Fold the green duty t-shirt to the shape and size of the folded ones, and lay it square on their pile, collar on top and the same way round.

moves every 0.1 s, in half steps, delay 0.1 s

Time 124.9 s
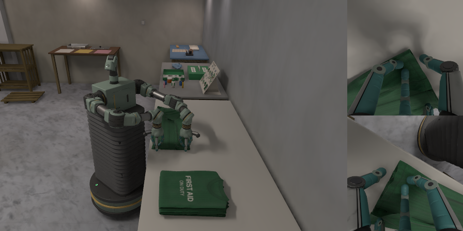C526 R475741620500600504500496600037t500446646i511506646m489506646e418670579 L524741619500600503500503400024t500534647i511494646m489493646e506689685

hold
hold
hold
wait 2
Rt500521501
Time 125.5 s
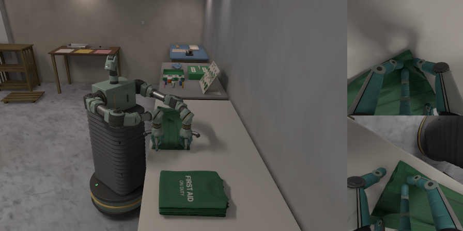C526 R475741620500600504500496600037t500446646i511506646m489506646e418670579 L524741619500600503500503400019t500527646i511493646m489493646e506689685

Rt500524501
Rt500524500
Rt500512499
hold
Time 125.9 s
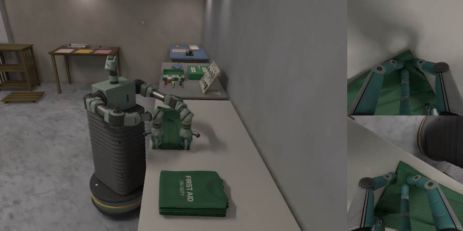C526 R475741620500600504500496600020t500472647i511506646m489506646e418670579 L524741619500600503500503400019t500527646i511493646m489493646e506689685

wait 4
Lt500492501i491505497m509505497
Lt500480497i489506495m511506495
Lt500479495
Lt500477492
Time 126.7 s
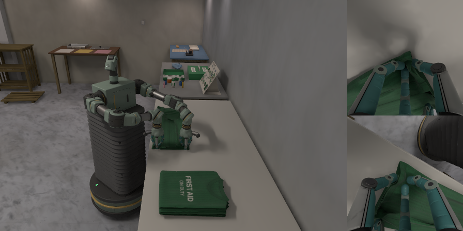C526 R475741620500600504500496600019t500473647i511506646m489506646e418670579 L524742619500600503500503400003t500516646i505497644m494497644e506689685

Lt500480491
R497506500
Lt500483491
hold
hold
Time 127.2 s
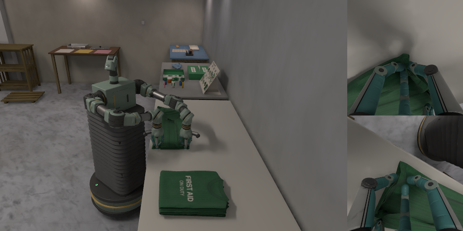C526 R475741620500600504500496600019t500473647i511506646m489506646e418670579 L524742619500600503500503400002t500510646i505493645m494494644e506689685

Rt500510500i491495497m509495497
Rt500521495i489494495m510494495
Rt500522495
Rt500523492m506497497
Rt500520492
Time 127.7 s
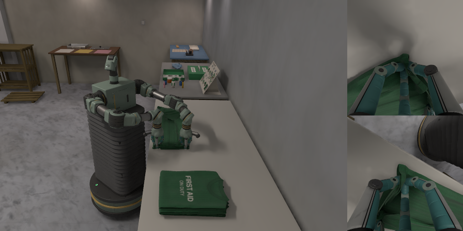C526 R475742620500600503500497600003t500486646i506504644m494504644e418671579 L524742619500600503500503400002t500510646i505493645m494494644e506689685

hold
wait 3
R497500503 L500496503
R497494503 L500490503
R499486501497500500500 L500484503499500499500
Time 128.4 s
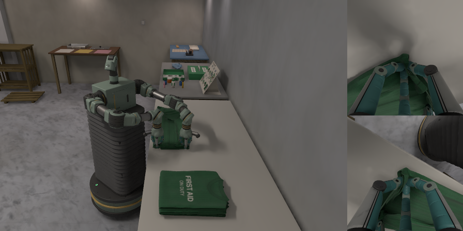C526 R475742620500600503500497600003t500490646i506507645m494506645e417670579 L524742619500600503500503400002t500510646i505493645m494494645e506689685

R499480501 L500476503497500500500
R499470501494500500500 L499468501494500500500
R497464503494500500500 L499462501
R497460500493500501500 L499460501494500500500
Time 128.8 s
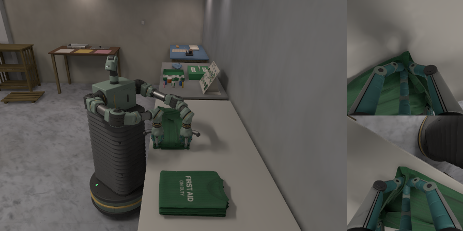C526 R475739620500600502500498600002t500491646i505507645m494507645e418667579 L524738619500600501500501400002t500510646i506493645m494493645e507687686

R497460500493500501500 L499460501493500501500
R499460499493500501500 L500460500493500501500
R499460499493500501500 L500460500493500501500
R499460499492500500500 L500458500492500500500
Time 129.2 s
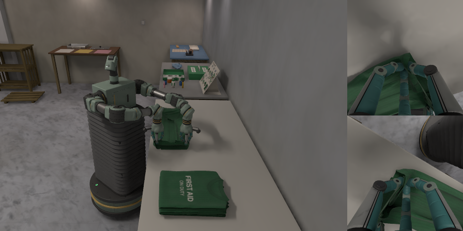C526 R475733619500600498500502600002t500491646i505507645m494507645e418661581 L525733618499600498500498400002t500509646i506493645m494493645e508684688

R499460499492500500500 L500458500492500500500
R499460499492500500500 L500458500492500500500
R499460499493500501500 L499460499493500501500
R500462500494500500500 L499464499494500500500
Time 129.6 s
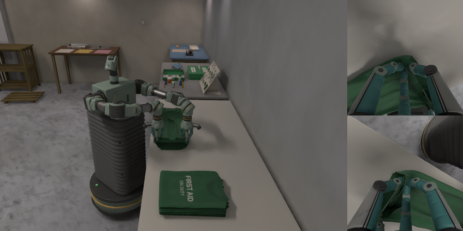C526 R475727619500600493500507600002t500491646i505507645m494507645e419655582 L525726618500600493500493400002t500509646i506493645m494493645e510681689

R501468499494500500500 L501466499494500500500
R499474499 L500472500494500500500
R499480499496500501500 L500478500
hold
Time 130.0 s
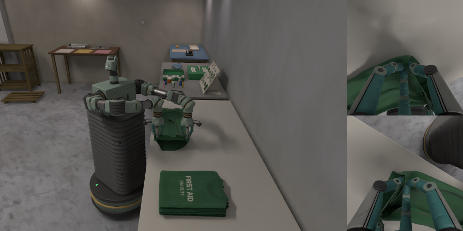C526 R475722618500600490500510600002t500491646i505507645m494507645e419652583 L525722617500600490500490400002t500509646i506493645m494493645e510679690

hold
hold
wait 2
R497492500499500499500 L497492500499500499500
R499486499 L499486499497500500500
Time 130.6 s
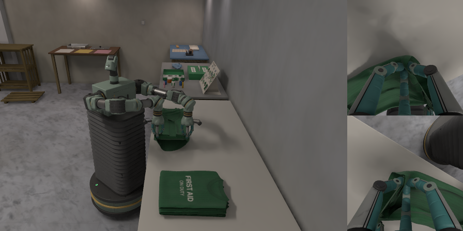C526 R475721618500599489500511599002t500491646i505507645m494507645e419651584 L525721617500599490500490401002t500509646i506493645m494493645e510679690

R499476496496500498500 L499476499494500500500
R499470493494500500500 L500468497493500501500
R499462493492500500500 L500460494492500500500
R499456490490500501500 L500456492490500501500
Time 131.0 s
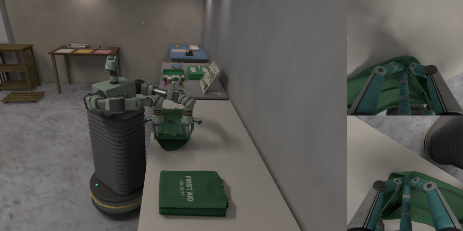C526 R475718617500599487500513599002t500491646i505507645m494507645e419648585 L526717617499599487500487401002t500509646i506493645m494493645e511677691

R501452489489500499500 L502452490489500499500
R501452489487500501500 L502452490489500499500
R501452486487500501500 L502450490489500499500
R501452486489500502500 L501450489489500499500
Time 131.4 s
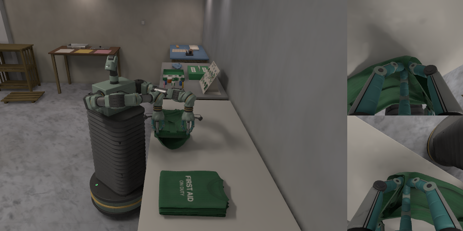C526 R476711615500598481500519598002t500491646i505507645m494507645e418641588 L526710615500598481500481402002t500509646i505492645m494493645e511674691

R499452484490500501500 L501450489489500499500
R499452484489500499500 L499452487489500499500
R499452484489500499500 L499452487489500499500
R499452484489500499500 L501452486489500499500
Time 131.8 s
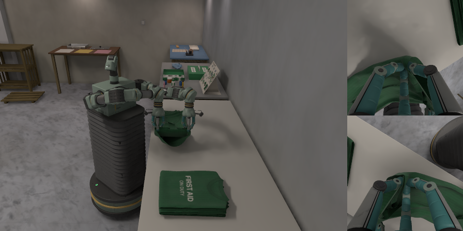C526 R476703613500597475500525597002t500491646i505507645m494507645e417636590 L527703612500597475500475403002t500509646i505492645m494493645e511671691

R499452484489500499500 L501452486489500499500
R499452484489500499500 L499454484487500501500
R499454484487500501500 L498454486487500501500
R498454483487500501500 L498454486487500501500
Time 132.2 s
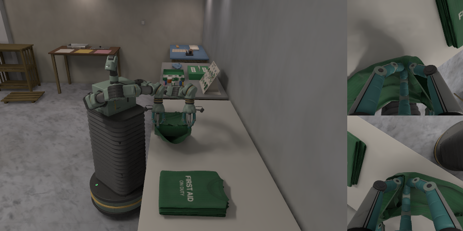C526 R477696610500595469500531595002t500491646i505507645m494507645e416631593 L528696610500595469500469405002t500509646i505492645m494493645e510668690

R498454483487500501500 L499452484489500499500
R498454480487500501500 L499454484489500499500
R498454480487500501500 L500454482489500499500
R498454480489500499500 L498454480487500501500
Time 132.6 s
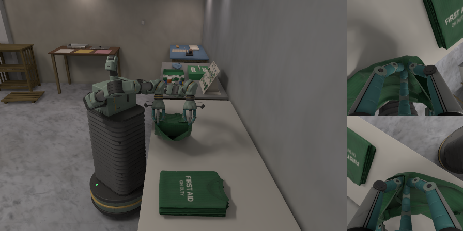C526 R477689607500593463500537593002t500491646i505507645m494507645e415626595 L528689607500593463500463407002t500509646i505492645m494493645e509665689

R498454480489500499500 L498454480487500501500
R498454480489500499500 L497454481487500501500
R498456480487500501500 L497454481487500501500
R500456479487500501500 L498454480487498501500
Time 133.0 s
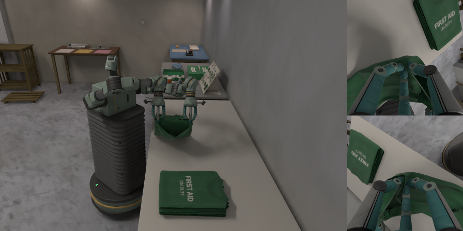C526 R477682603500590457500543590002t500491646i505507645m494507645e414622598 L528682603499590457500457410002t500509646i505492645m494493645e508662687

R498456477487500501500 L497454479487500498500
R498456477487500501500 L498456477487500498500
R497454476486500499500 L498456477489500499500
R497456476486500499500 L498456477487500501500
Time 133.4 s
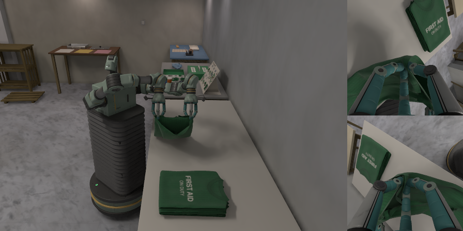C526 R478675599500587451500549587002t500491646i505507645m494507645e413619600 L528675599500587451500451413002t500509646i505492645m494493645e506659685

R497456476487500501500 L497456476487500501500
R497456476489500499500 L497456476486500499500
R497458476489500499500 L497458476487498498500
R497458476489500499500 L497458476489500499500
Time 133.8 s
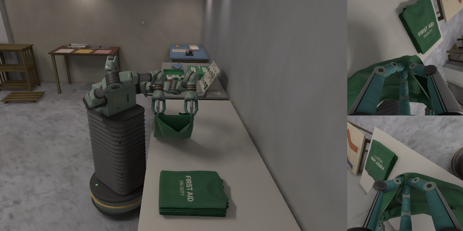C526 R478669595500584445500555584002t500491646i505507645m494507645e412617602 L529668595500583445500445416002t500509646i505492645m494493645e503655682

R498460477489500499500e504502502 L496460477489500499500
R498464480489500499500 L496466480490500501500
R498472483492500500500 L495472486492500500500
R497478487493500501500 L496478490
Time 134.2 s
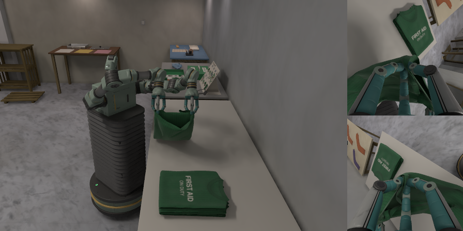C526 R478663591500580440500560580002t500491646i505507645m494507645e411616602 L529663591500580440500440420002t500509646i505492645m494493645e500651679

L498486494494500500500
R497492497 L496490498497500500500
hold
hold
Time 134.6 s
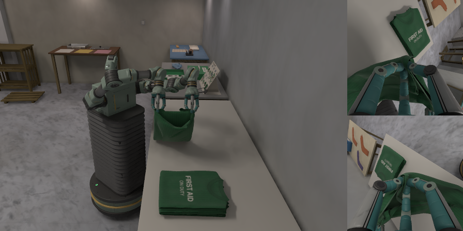C526 R478661590500579438500562579002t500491646i505507645m494507645e411615603 L529661590500579438500438421002t500509646i505492645m494493645e499650679

hold
hold
hold
L496498504
L494500505
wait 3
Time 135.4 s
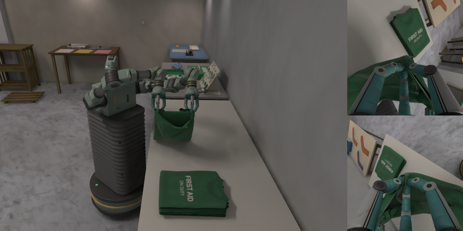C526 R478661590500579438500562579002t500491646i505507645m494507645e411615603 L529661590500579438500438421002t500509646i505492645m494493645e500651679

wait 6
R497494503 L496494501
R497484503e506492498 L496482501e495482494
R497466503e506476498 L494466502e495466494
R497448500e504458499 L496448504e495448494
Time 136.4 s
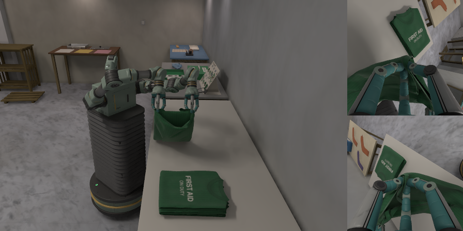C526 R478660590500579438500562579002t500491646i505507645m494507645e411614603 L529660590499579438500438421002t500509646i505492645m494493645e500649679

R496434501e504450502 L496434504e489436491
R496432501e504448502 L496432504e488432489
R497436503e506450500 L494436502e489436491
R499442501e507452499 L497444503e495442494
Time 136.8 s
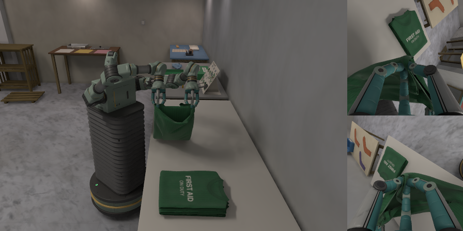C526 R478650590500579438500562579002t500491646i505507645m494507645e411604603 L528650590499579438500438421002t500509646i505492645m494493645e499639679

R499444501e507452499 L497444503e495444494
R499444501e506452498 L498444504e495444494
R496442501e506452498 L496444504e495444494
R496444501e506452498 L496446504e495446494
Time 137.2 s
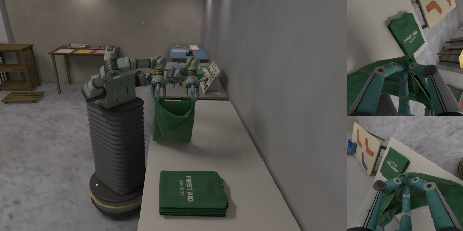C526 R478641590500579438500562579002t500491646i505507645m494507645e411596603 L529641590499579438500438421002t500509646i505492645m494493645e499630679

R496450501e506456495 L496450504e499452496
R497462500e509464492 L496462504e504464499
R499478501
R499490501
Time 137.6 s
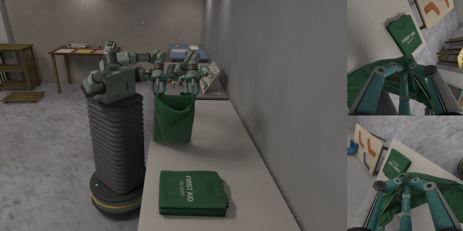C526 R478634590500579438500562579002t500491646i505507645m494507645e411588603 L528634590500579438500438421002t500509646i505492645m494493645e500624679

hold
hold
hold
hold
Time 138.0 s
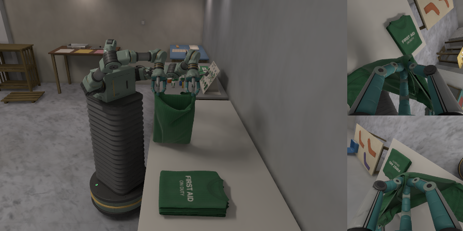C526 R478634590500579438500562579002t500491646i505507645m494507645e411588603 L529634590500579438500438421002t500509646i505492645m494493645e500624679

hold
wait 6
R496504501 L496504501
R497512500501500499500 L496512501
R496522498 L496524501
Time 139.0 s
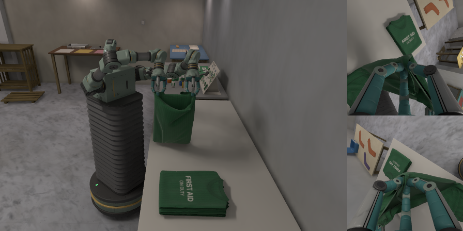C526 R478634590500579438500562579002t500491646i505507645m494507645e411588602 L528634590500579438500438421002t500509646i505492645m494493645e500624679

R496532498 L497532500503500500500
R496540498503500500500 L496542498
R496546498 L496546498503500500500
R496550498504500499500 L494552500503500500500
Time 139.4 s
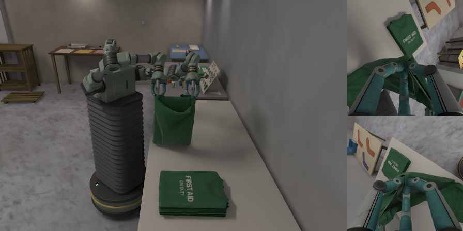C526 R478640589500579439500561579002t500491646i505507645m494507645e412591600 L528640589499579439500439421002t500509646i505492645m494493645e502629680

R496552498 L496552501
R496550498504500499500 L496552501504500499500
R497548500 L496548501
R497546500 L496546501
